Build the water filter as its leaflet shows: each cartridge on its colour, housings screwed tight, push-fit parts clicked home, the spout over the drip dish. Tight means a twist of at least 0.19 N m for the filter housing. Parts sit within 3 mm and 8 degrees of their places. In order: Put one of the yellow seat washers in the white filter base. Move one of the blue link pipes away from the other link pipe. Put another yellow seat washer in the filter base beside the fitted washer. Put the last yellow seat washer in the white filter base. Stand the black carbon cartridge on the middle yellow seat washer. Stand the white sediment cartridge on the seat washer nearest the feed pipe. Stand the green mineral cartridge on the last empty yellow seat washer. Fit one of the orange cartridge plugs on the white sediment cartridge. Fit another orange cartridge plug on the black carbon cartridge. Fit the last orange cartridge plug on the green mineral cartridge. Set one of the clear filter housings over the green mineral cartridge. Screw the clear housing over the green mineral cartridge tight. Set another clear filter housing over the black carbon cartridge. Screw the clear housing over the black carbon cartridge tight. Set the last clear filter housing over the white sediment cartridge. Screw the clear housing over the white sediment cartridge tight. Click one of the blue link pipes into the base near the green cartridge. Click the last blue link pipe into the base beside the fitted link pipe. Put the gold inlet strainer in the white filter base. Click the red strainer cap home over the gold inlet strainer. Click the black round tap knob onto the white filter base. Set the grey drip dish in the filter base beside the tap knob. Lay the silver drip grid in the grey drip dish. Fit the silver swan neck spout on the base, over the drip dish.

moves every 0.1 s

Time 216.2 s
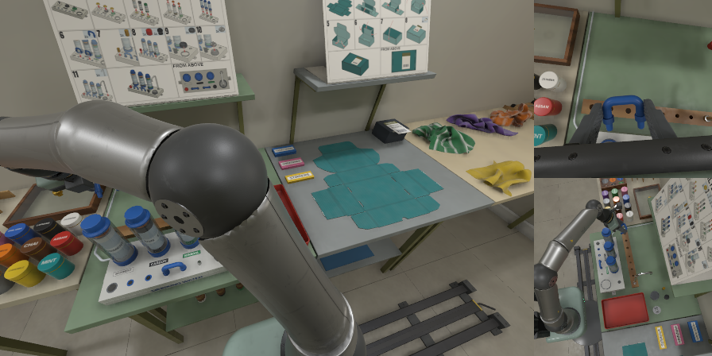C544 R396592341484583554589489543053e488533283

R518463463524504510500
R521472458524503510500
R521486455525503512500
R522500455526504513500
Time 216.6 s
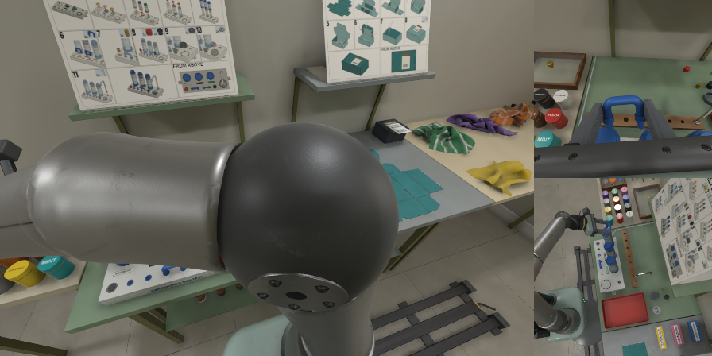C544 R405582322475553581593491535053e505525268

R520516458526503513500
R517528462525502513500
R514537468523501512500
R512543472520501511500
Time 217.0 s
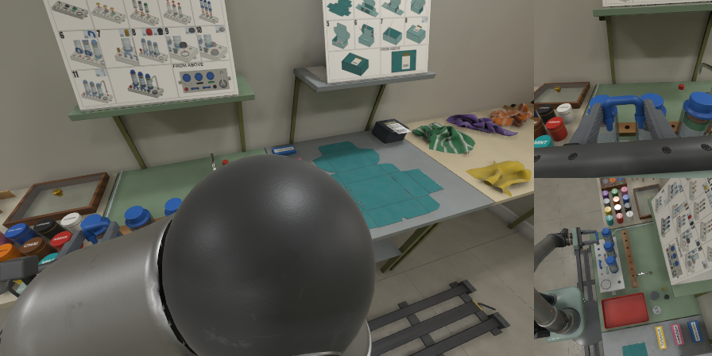C544 R413595306470516594595496531053e500526263

R510549479515501509500
R507553485510501506500
R504555492506500503500
R501555497
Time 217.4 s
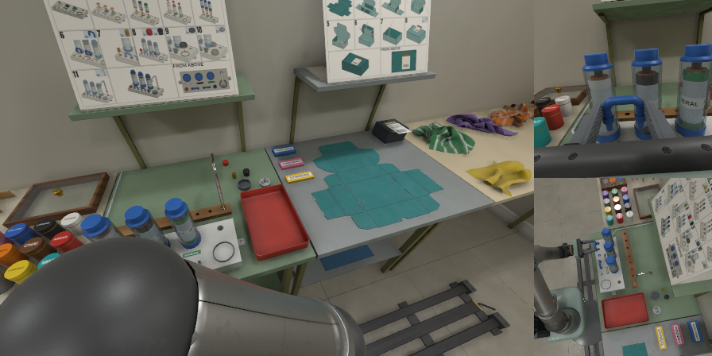C544 R415619300470499595595500530053e477538257

R501548500
R501536500
R500520500
hold
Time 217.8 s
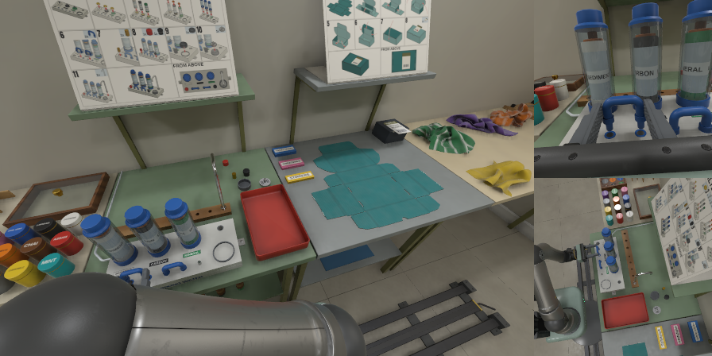C544 R416632300470500595595500530053e464548254

R500500500
hold
R500500500
R500502500500500501500
R500505500
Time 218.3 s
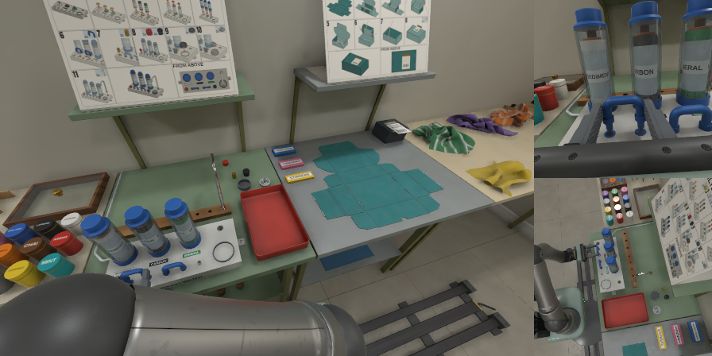C544 R415633300470500595595500530053e464548254

R499506500
R499505500501500500500
R500505500
R500506500
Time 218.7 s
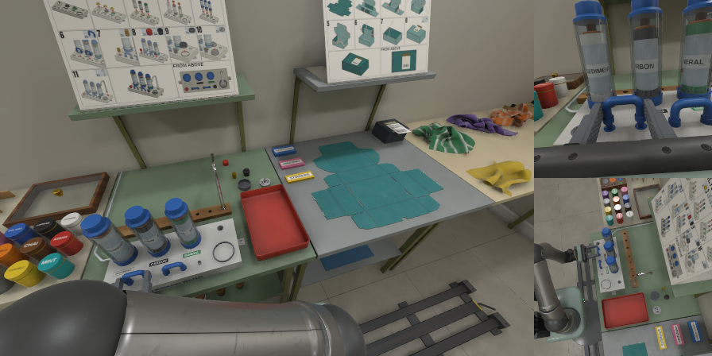C544 R415635300470499595595500530053e462550254

R500506500
R500505500
R500505500
R500504500
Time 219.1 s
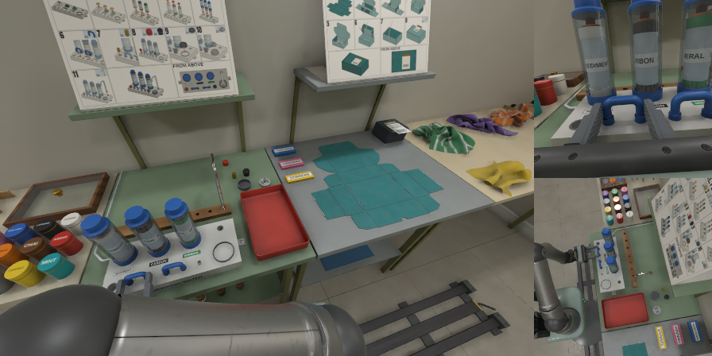C544 R415637300470499595595500530053e460552254

hold
hold
R500505500
R500509500
R500512500
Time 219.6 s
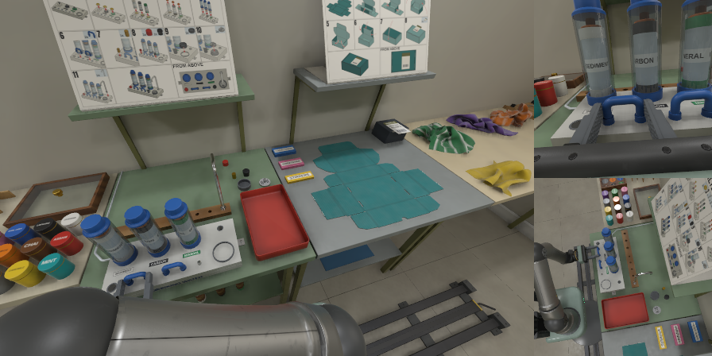C544 R415638300470497595595501530053e458553253

R500515501
R500515500
R500514500
R500511501
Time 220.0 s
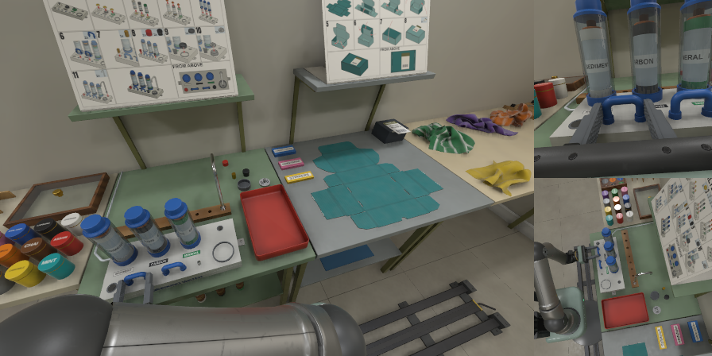C544 R415638300470494595595500530053e457555253

R500508501
R500507500
hold
hold
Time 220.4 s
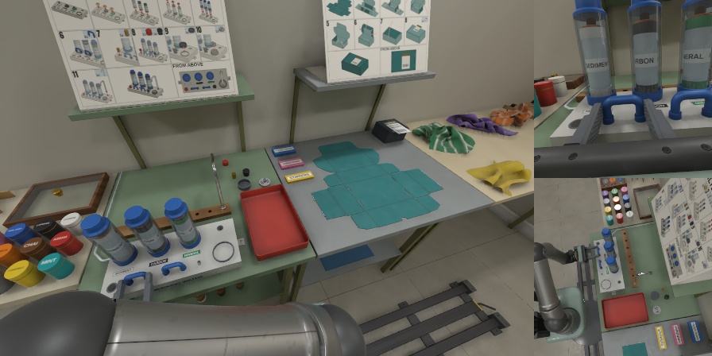C544 R415638300470496595595500530053e458554253

R500503500
R500500500
hold
R500499500
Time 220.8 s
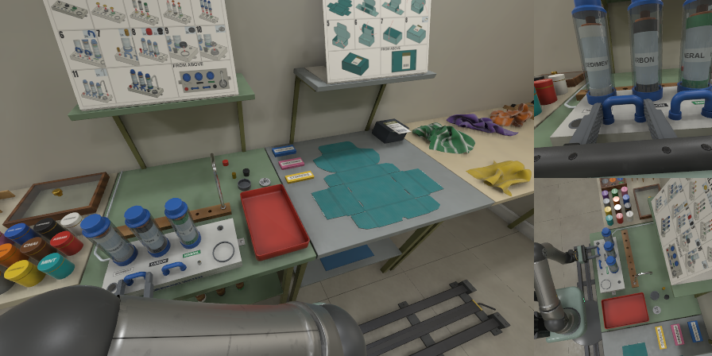C544 R415638300470498595595500530053e460552254

hold
hold
R500499500500500501510
hold
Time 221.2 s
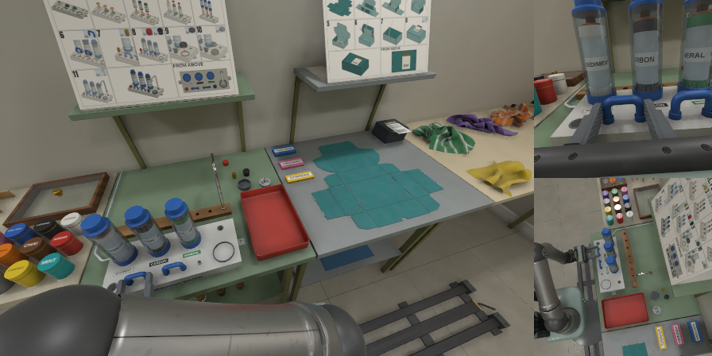C544 R415637300470499595595500530064e460552254

R500500500499500500500
hold
hold
hold
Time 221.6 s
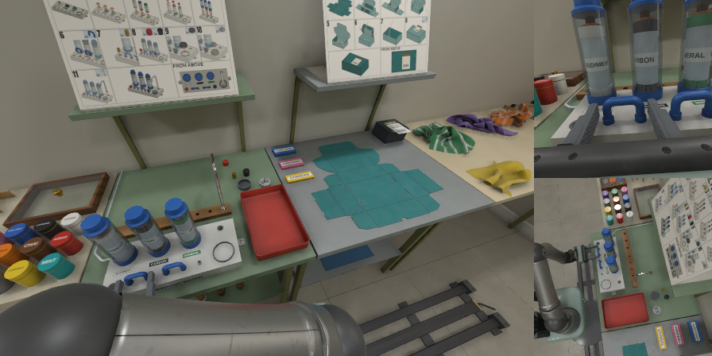C544 R415637300470499595595500530063e460552254

R502495495
R505487488
R510477482498500500500
R517469482495500499495
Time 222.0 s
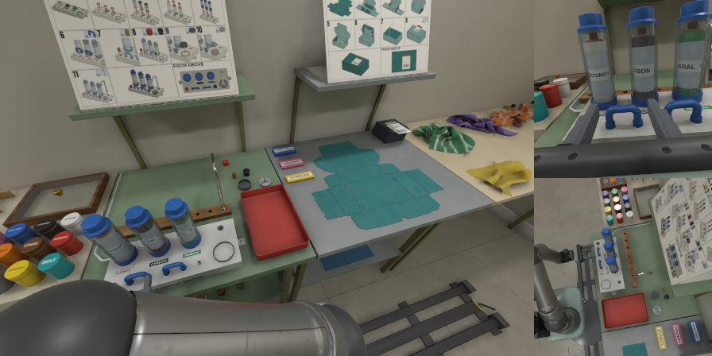C544 R419630295469502595595501531063e466547253

R528467495489501496500
R537469510482501494495
R542472519479500494500
R544474522478500493495
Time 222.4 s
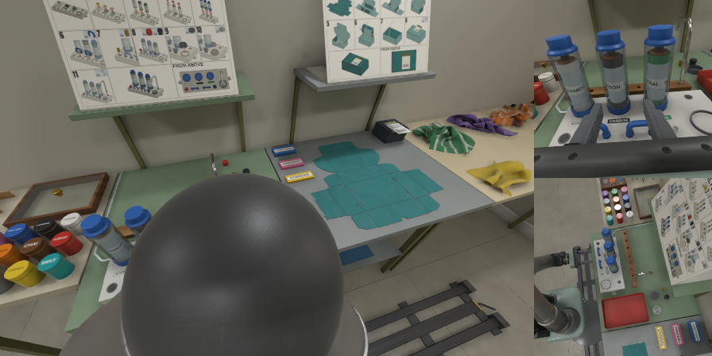C544 R435617299471530591595500530048e497527260

R544476526478501493500
R544478529478501494496
R541484534479500494500
R538491540482500494500e564507501
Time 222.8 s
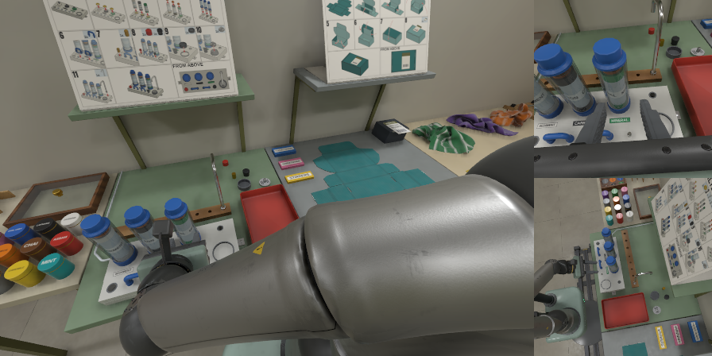C544 R454608313476560576595501530044e539522264

R532500547485500495500e539506502
R528508551488500496496e516503502
R524513552491500496500e500500503
R522516553492500497500
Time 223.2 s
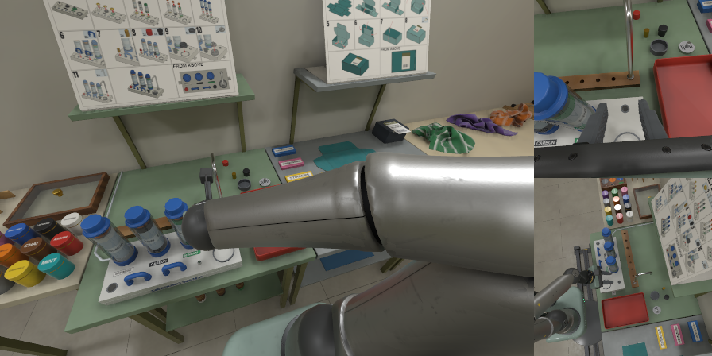C544 R466612336479574564595501530040e550524265

R521517553492501497500
R521517553492501497497
R519515549493500497500
R518514545494500497500
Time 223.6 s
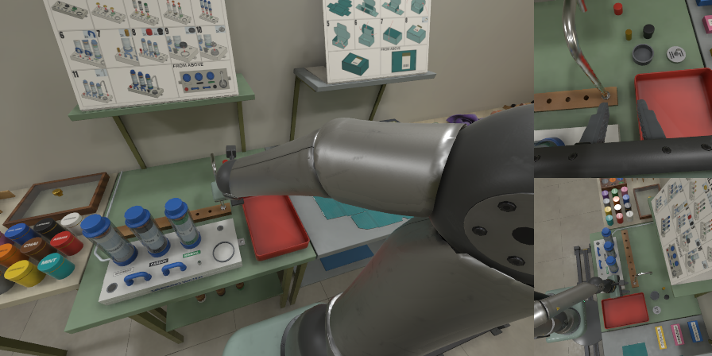C544 R475619358483582555596501529037e538522269

R516513540494500497500
R513511535495499498500
R510508531496499498500
R509508530496500498497
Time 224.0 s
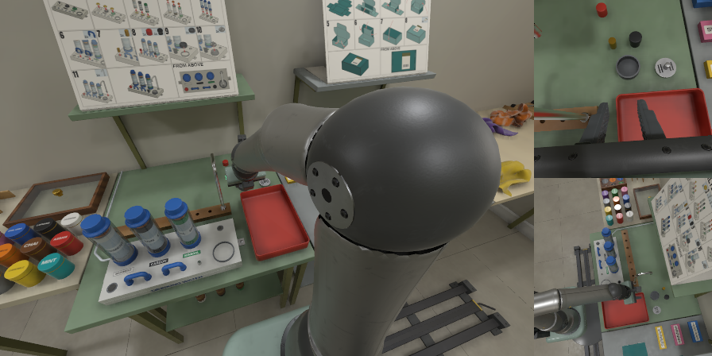C544 R480624374485586548596500529037e519523275

R505510536496500498500
R498512546495500499500
R484512550496500499500
R468510546498500499500
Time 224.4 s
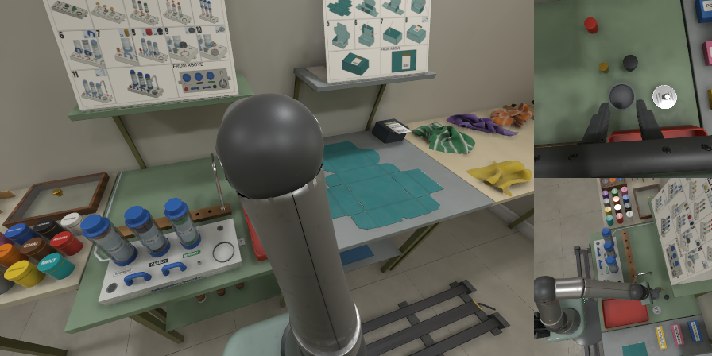C544 R477629394488590543596500529034e501529290

R463509537499500500500
R470512527
R482511517
R492505506
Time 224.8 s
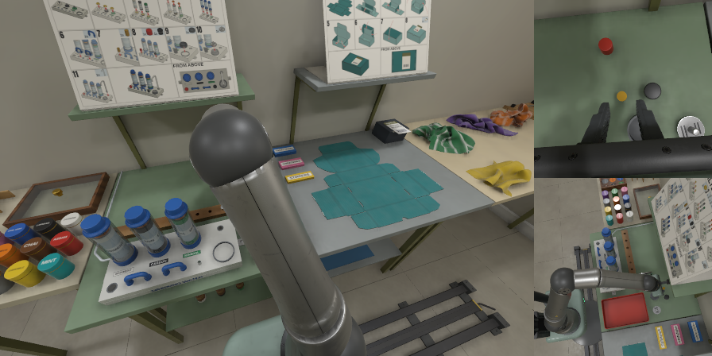C544 R466633405488590542596500528034e489538301

hold
hold
R499500500
R499506503
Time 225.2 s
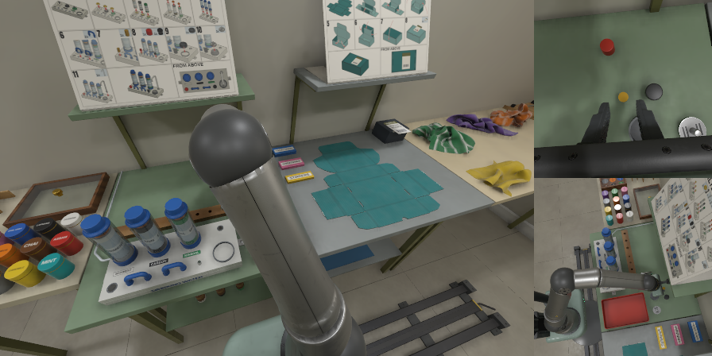C544 R465633405487590542596500529034e489538301

R498517508
R497524511
R496523511500499500500
R497518508
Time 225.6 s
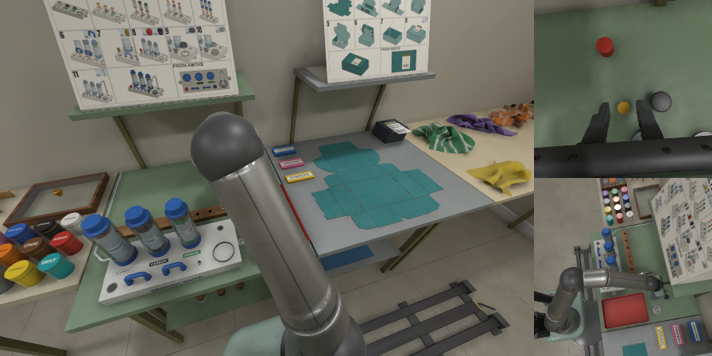C544 R464643409487590542596500529034e486543308

R499512505
R499506503
R499503502
hold
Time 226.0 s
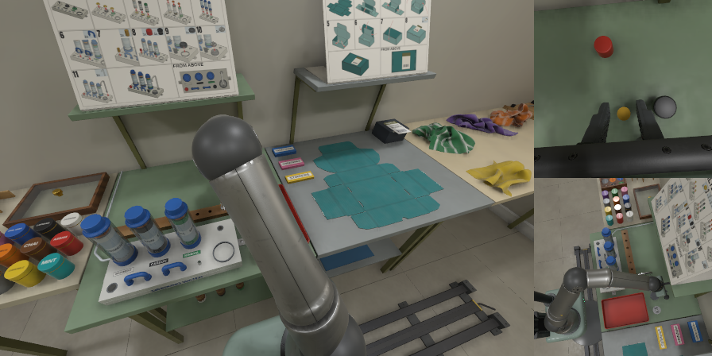C544 R464646410487590542596500529034e486545310

hold
R500500500500500500481
hold
hold
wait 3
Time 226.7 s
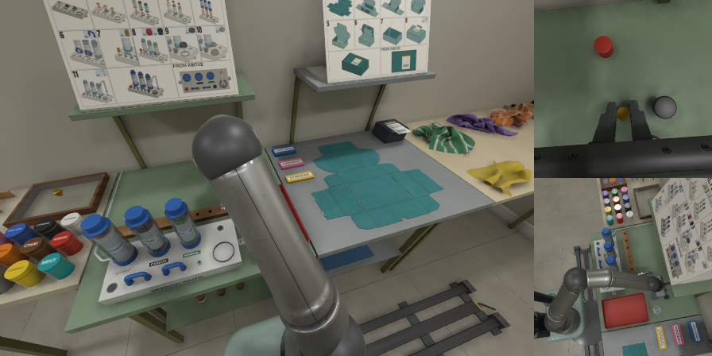C544 R464646410487590542596500529017e486545310

R501490498
R502480494500499500500
R506476479500496500500
R511477463499493499500
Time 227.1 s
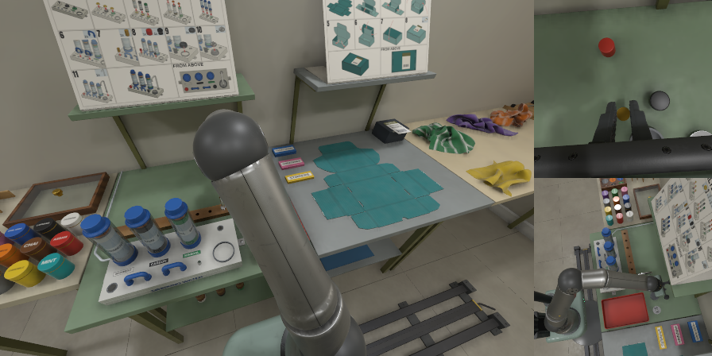C544 R465639406486590542595500532017e489540305

R515481451499491499500
R517488445498490499500
R518490442498489499500
R517491441498489499500
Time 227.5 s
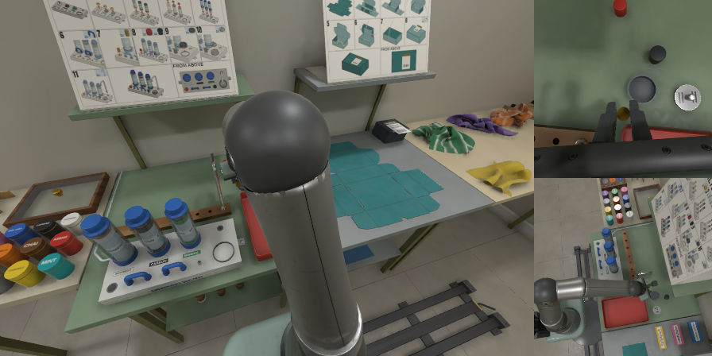C544 R472632383481591538589500546017e505528289

R514491440498489499500
R510491440498488499500
R502492439499488499500
R493493439499488499500
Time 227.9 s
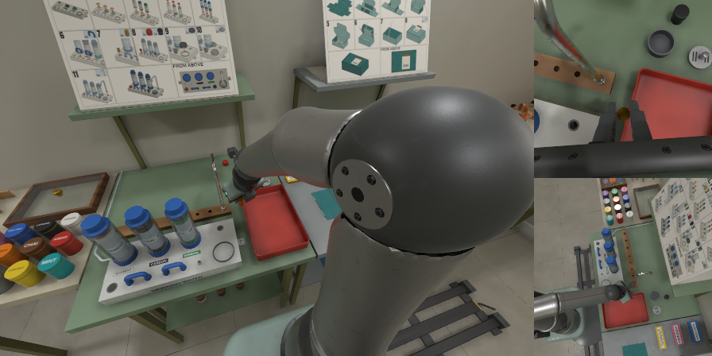C544 R476628356476591533579499561017e526522272

R484493441499488500500
R476493444499489500500
R471494445499489500500e522502489
R468496446499489500500e515502494
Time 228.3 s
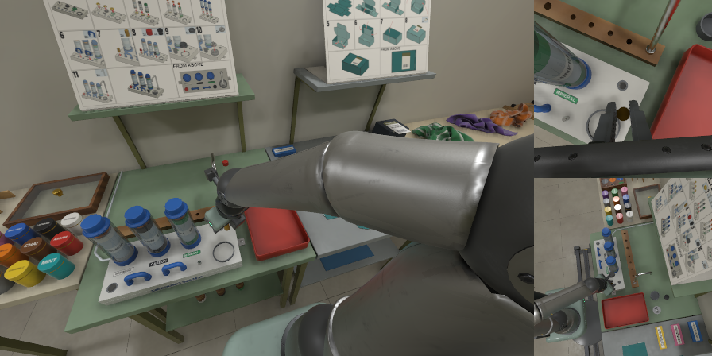C544 R467625331471592527567500574017e541522264

R463496450499488500500
R457497454499488500500
R450499461499488501500
R445500468500488501500
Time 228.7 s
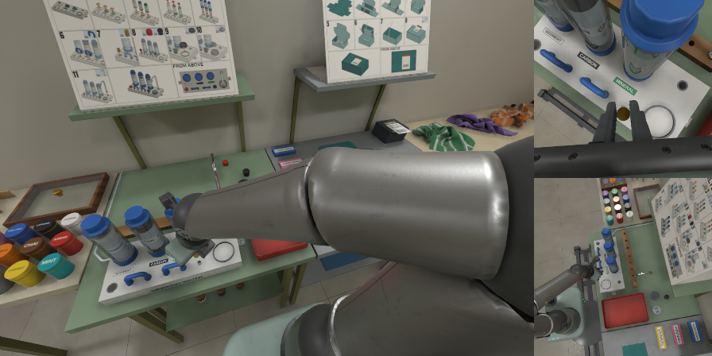C544 R449624311466592521553500585017e537522264

R441501476500488501500
R440502482500488502500
R439503485500489502500
R438504485501489502500
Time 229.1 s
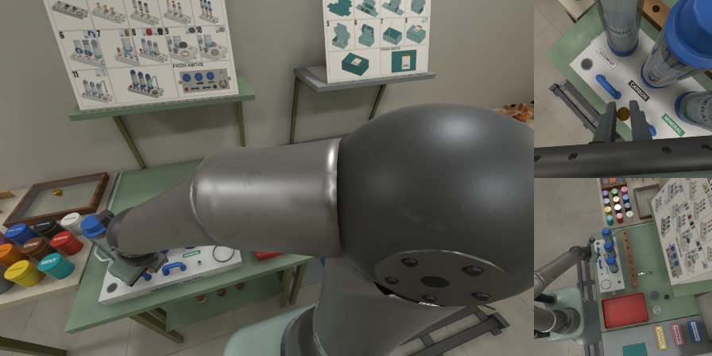C544 R423625302462591515538500593017e518522269

R439506486501489502500
R443510487500490502500
R460520491500493502500
R478527495500496501500
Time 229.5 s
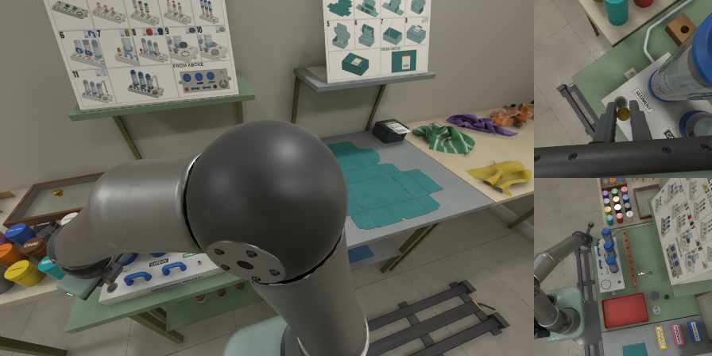C544 R401630296458590511524500597017e499527272

R491518498500498501500
R497507500
hold
hold
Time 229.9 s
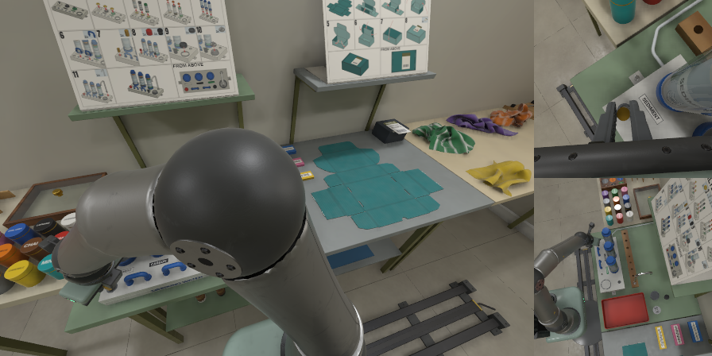C544 R398635296457590510522500597017e494529273

hold
R500502501
R499504501
R499505501
R500505500
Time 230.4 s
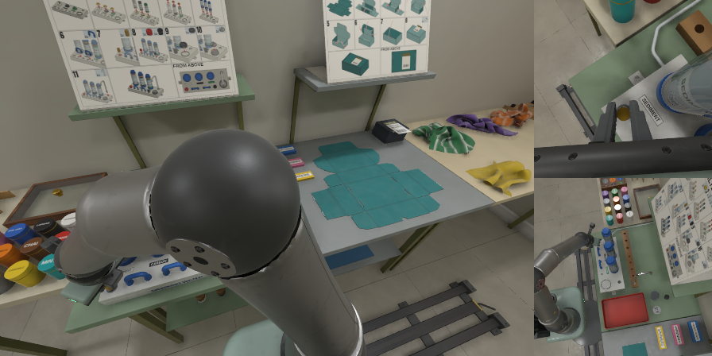C544 R398636296457590510522500597017e493529274

R500506500
R500506500
R500506500
R500506500
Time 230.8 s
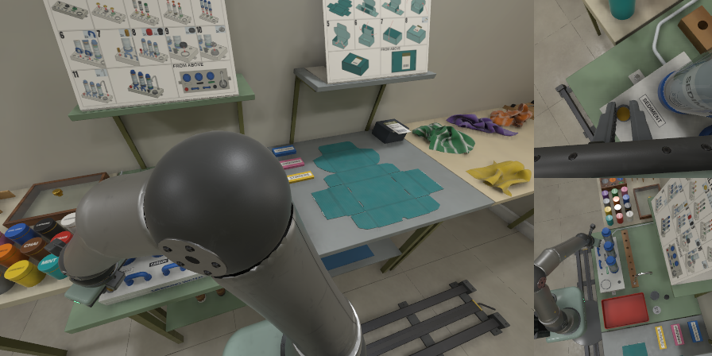C544 R398639296457590510522500597017e492530274

R500506500
R500505500
hold
hold
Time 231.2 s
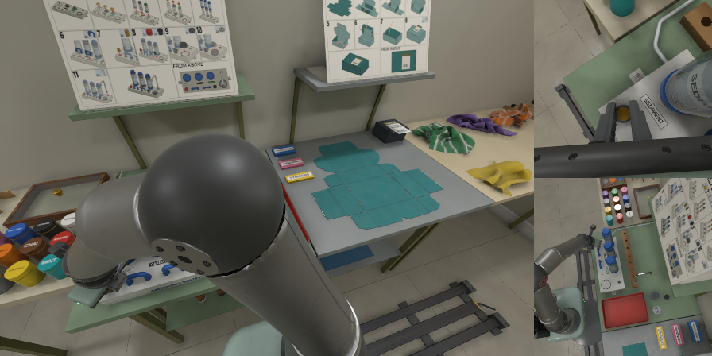C544 R398641296457590510522500597017e491530274

hold
R500501500500500500509
hold
hold
hold
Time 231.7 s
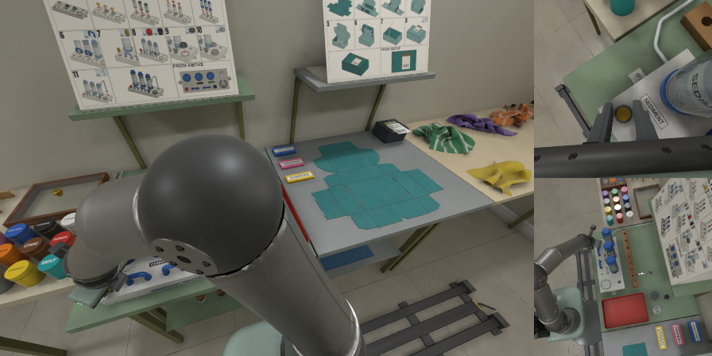C544 R398641296457590510522500597026e490530274

hold
hold
R502492500
R504483499
R508470499
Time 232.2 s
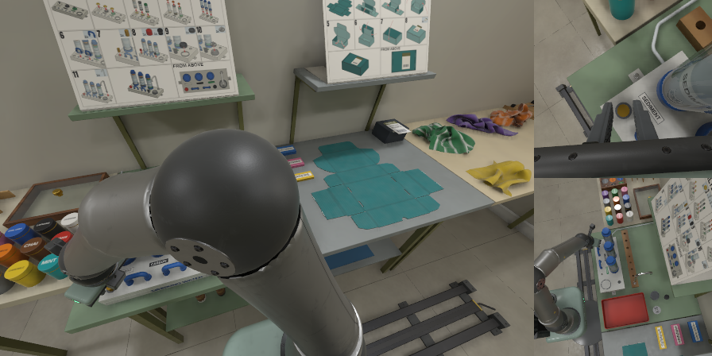C544 R399636296457590510522500597026e493529274

R514460499
R527459504500502500500
R539466510500504500503
R549481517500506500500
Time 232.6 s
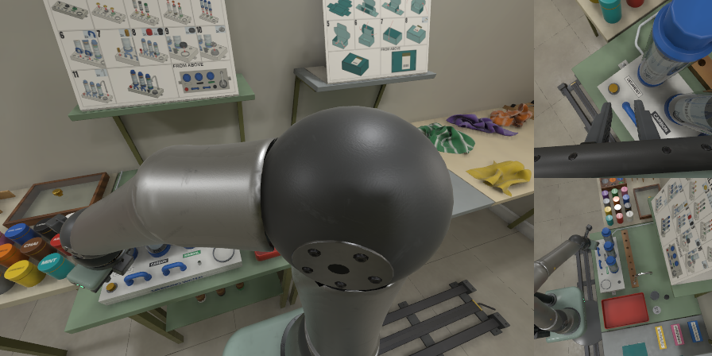C544 R413620299457589512527500596029e511524270

R554496521501507500500
R555503522501507500500
R555505522500507500500
R555505524500507500500e538501493
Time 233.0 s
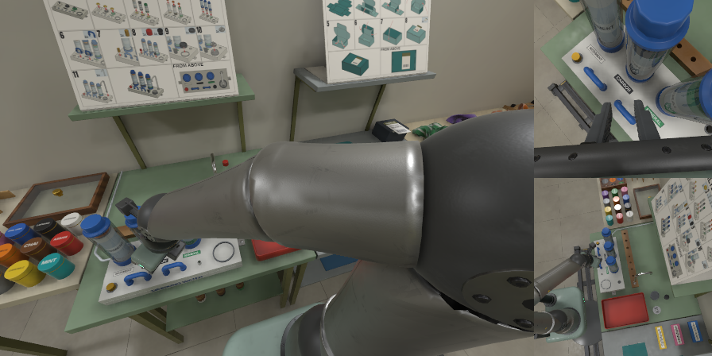C544 R438621309458589517537500593029e530522266

R554503527501507500503
R550501533501507500500
R545498539501507500504
R538495546501507500500
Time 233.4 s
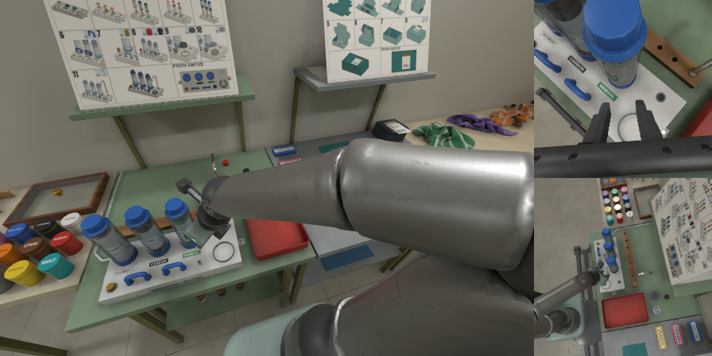C544 R459621324459589522546499589033e544523263

R532492550501508500500
R527490554501508500500
R524489555501507500503
R521490556501507500500
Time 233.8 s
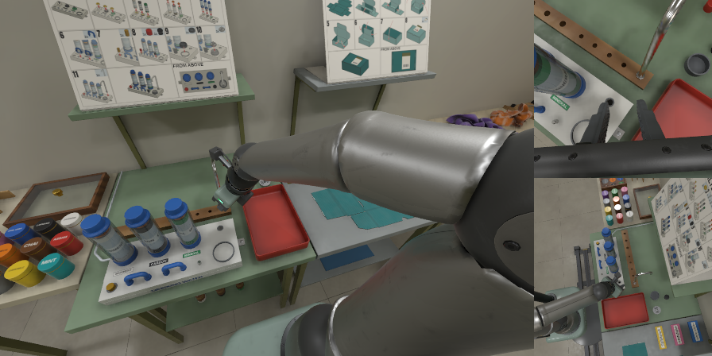C544 R471616348461588527556499583036e541523266

R518492558501507501500
R512497559501508501500
R505502560502508501503
R495508559502507501500
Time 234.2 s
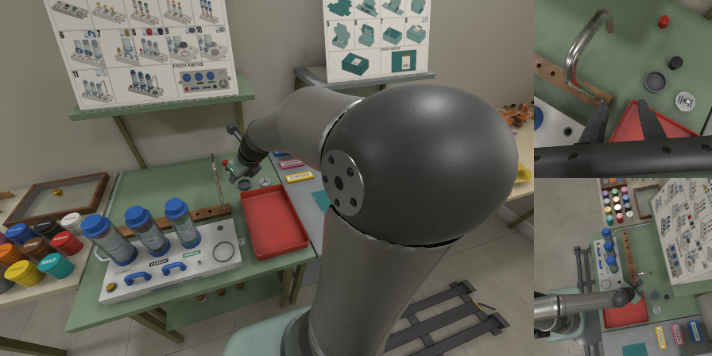C544 R475615374463587533565499576039e522523276

R488514557502507501500
R482518555502507502500
R479520553501507502500e453525541
R478522552501507502500e458529541
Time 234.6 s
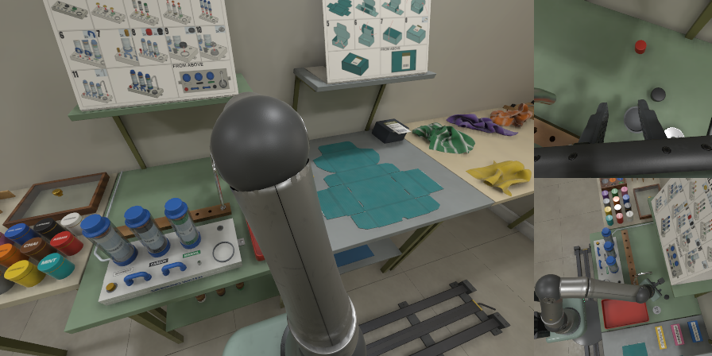C544 R467623399465586538573499569039e498531293

R477522552502507502504
R478521552502507502500
R478521550501507502500
R481522540501505502500
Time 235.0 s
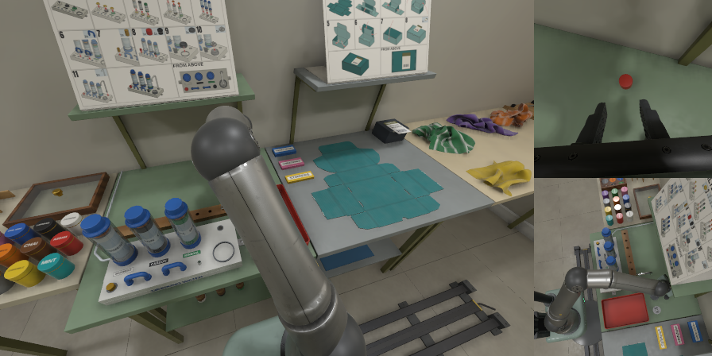C544 R458633421467584543579500561043e485546311

R485521527501503501500
R491512513
R496504504
hold
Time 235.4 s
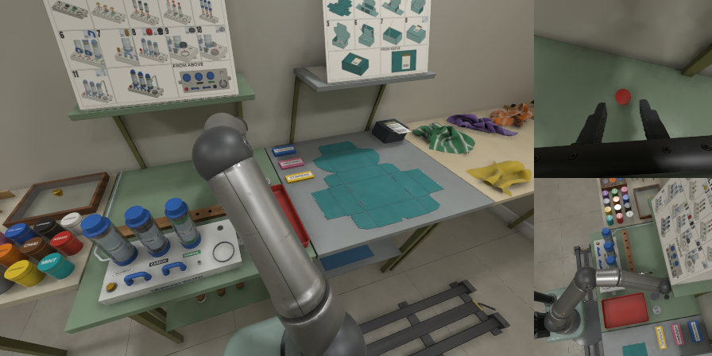C544 R455637427468584544580500560043e482553318

hold
R499500499
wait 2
R499500499
hold
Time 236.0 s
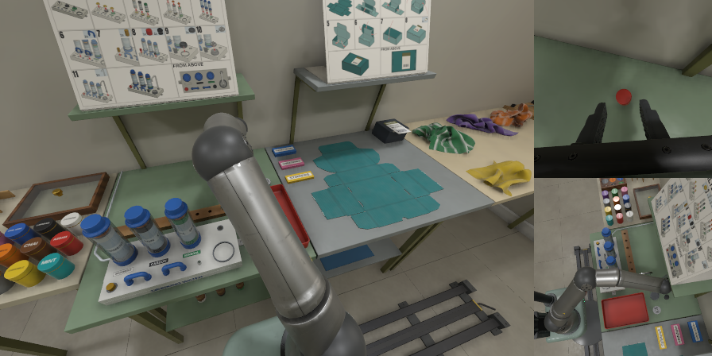C544 R454637426468584544580500560043e482553317

hold
hold
R497510505e494509506
R493520511
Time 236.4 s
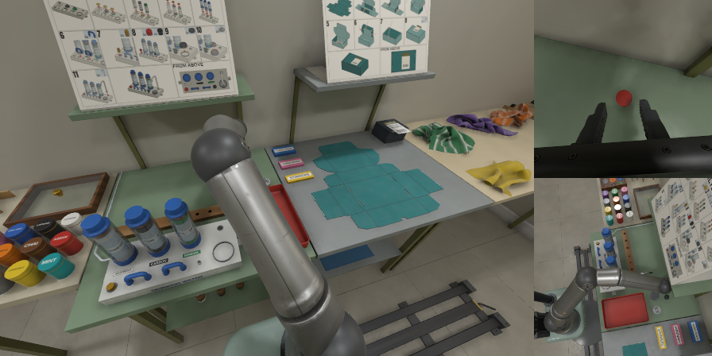C544 R453640428468584544580500560043e481554318

R491524512
R493520510
R495514508
R497509505
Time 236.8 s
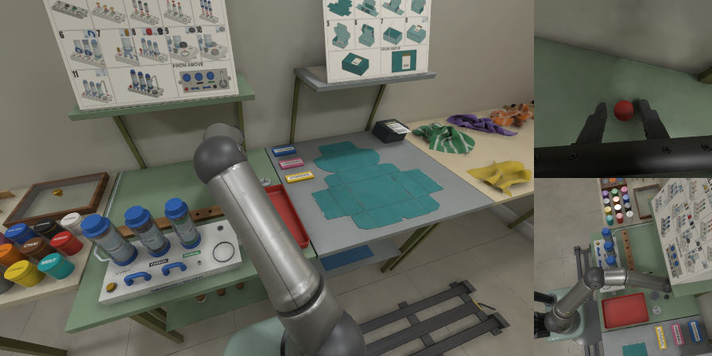C544 R451648432468584544580500560043e478561324

R499503502
R500502501
hold
R500500500500501500472
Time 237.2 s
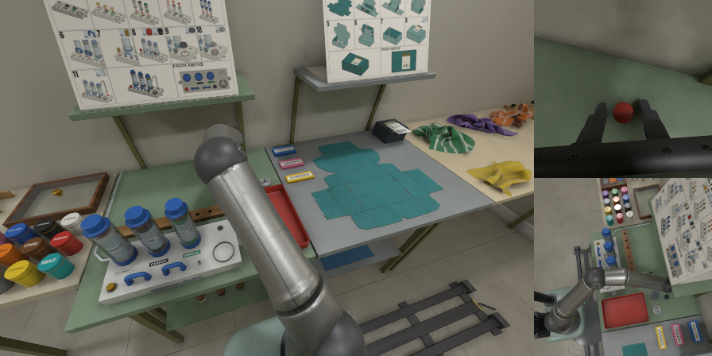C544 R450649432468584544580500560043e478562325

hold
hold
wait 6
R501500501
hold
